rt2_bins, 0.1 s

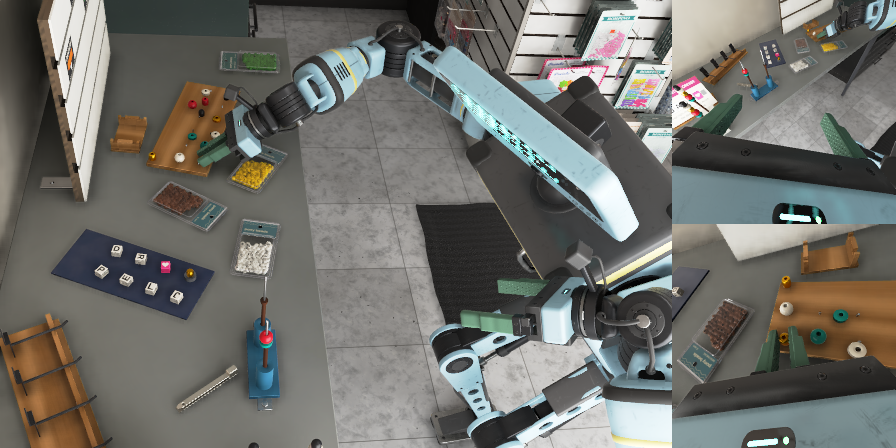R 666 -435 827, 79 -8 -60, -10 -99 -1, 14. L 378 191 1072, 60 -62 -50, -79 -53 -30, 110. Base. Camera 830 684 1832, -27 -64 -72, -95 28 11

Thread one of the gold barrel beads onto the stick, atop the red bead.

0 128 130 132 128 128 128 233 128 128 128 128 128 128 0 128 128 128
